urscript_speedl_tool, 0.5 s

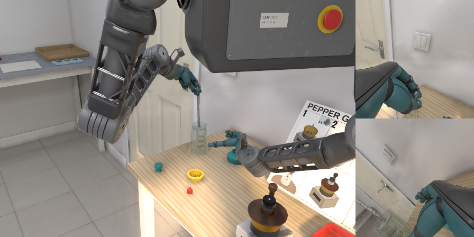R 161 546 1024, -75 24 62, 64 -1 77, 96, tips 15 -12 123, 21 106 124, 4 106 125, -13 107 122. L 73 386 1094, 60 79 -9, -17 1 -99, 1, tips 15 -38 124, 23 -54 125, 6 -54 125, -10 -43 56. Base. Camera 635, 0 41 91, 100 -1 0

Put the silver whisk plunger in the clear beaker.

speedl(in_tool([0.000, 0.000, 0.000, 0.00, 0.00, 0.00]), a=5) # right
rq_move(0) # right
set_thumb([0.000, 0.000, 0.000]) # right
set_index([0.000, 0.000, 0.000]) # right
set_middle([0.000, 0.000, 0.000]) # right
set_ring([0.000, 0.000, 0.000]) # right
speedl(in_tool([-0.043, 0.020, 0.090, 0.10, -0.15, 0.08]), a=5) # left
rq_move(255) # left
set_thumb([0.000, 0.000, 0.000]) # left
set_index([0.000, 0.000, 0.000]) # left
set_middle([0.000, 0.000, 0.000]) # left
set_ring([0.000, 0.000, 0.000]) # left
set_base([0.000, 0.000, 0.000])
